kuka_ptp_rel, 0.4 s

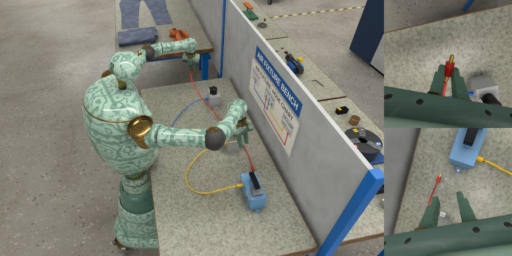R joints 112 49 -115 94 -127 104 -93, 513 -352 205, 8 -29 -95, -97 -26 0, 34. L joints 97 37 -99 43 121 -98 86, 623 423 193, 9 10 -99, 75 -66 0, 14. Torso joints 403. Base. Camera -162 -1142 1281, 32 65 -69, 88 -46 -3

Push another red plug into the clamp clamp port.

R: PTP_REL {A1 -4.87, A2 -8.37, A3 1.04, A4 -22.38, A5 3.55, A6 3.65, A7 6.05}
L: GRIP(0.0)
